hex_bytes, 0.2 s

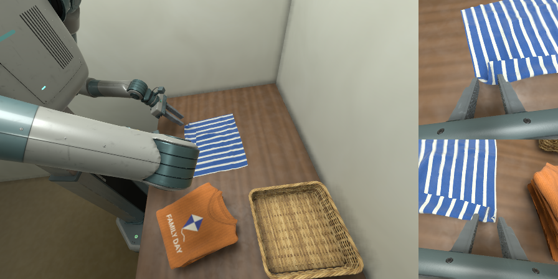R -218 689 400, 50 86 3, 6 0 -100, 39. L -238 691 681, 53 85 3, 7 -1 -100, 39. Base. Camera 764, -10 79 61, 99 12 0

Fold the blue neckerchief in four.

81180C7838057D77FBB1981880177C8117C280AB1A800800800
